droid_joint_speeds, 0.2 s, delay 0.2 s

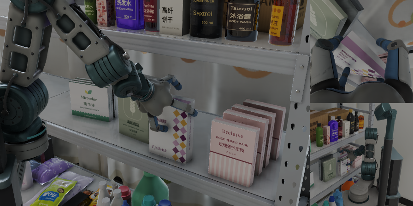R joints 127 -21 10 140 -45 -5 42, 88 -539 919, 55 -60 -57, -73 -68 1, 133, tips 0 -76 158, 67 0 159, 0 76 158, -67 0 159. Torso joints 516. Camera -819 -276 1319, 90 -21 -38, -23 -97 0

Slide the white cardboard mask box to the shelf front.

[0.00, 0.00, 0.00, 0.00, 0.00, 0.00, 0.00, 0.13, 0.000, -0.028, -0.001, 0.027, 0.000, 0.000, 0.000, 0.037, -0.002, -0.027, 0.000, 0.000, 0.000]
